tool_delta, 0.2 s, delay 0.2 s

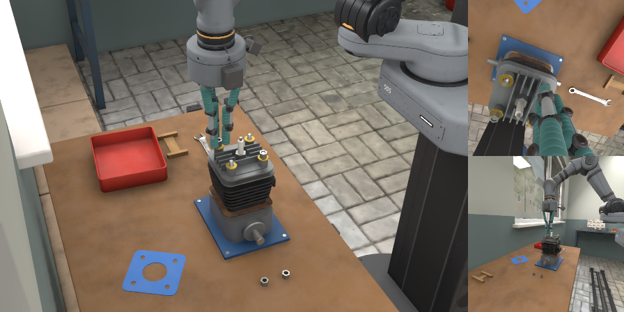R -31 653 914, 0 100 0, -100 0 6, 12. Base. Camera 852, 0 61 80, 100 0 0

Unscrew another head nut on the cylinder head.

R500500500500500401488
